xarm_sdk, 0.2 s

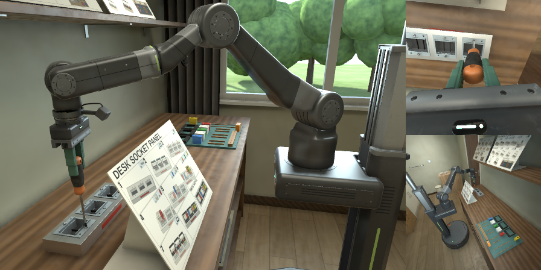R 671 365 221, 0 0 -100, -18 98 0, 31. Base. Camera 216 979 541, 20 -93 -32, -98 -21 0
arm.set_servo_cartesian([671.5, 365.1, 221.1, -179.9, -0.1, -169.9])
arm.set_gripper_position(238)
base.move(0.0, 0.0, 0.0)

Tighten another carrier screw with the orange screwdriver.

arm.set_servo_cartesian([670.6, 364.7, 219.0, -180.3, 0.1, -199.4])
arm.set_gripper_position(166)
base.move(0.0, -0.2, 0.0)
